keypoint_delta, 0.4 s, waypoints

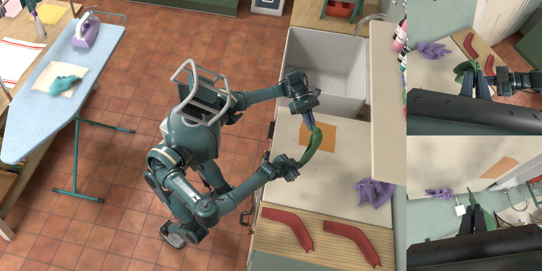R 418 1421 948, 73 49 48, -49 -12 87, 4. L 441 1237 1009, 36 66 -65, -87 0 -48, 7. Base. Camera 2458, 0 79 61, 100 0 0

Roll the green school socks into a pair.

R501505502498509495502494503 L506506507501500501494502496 B500500500
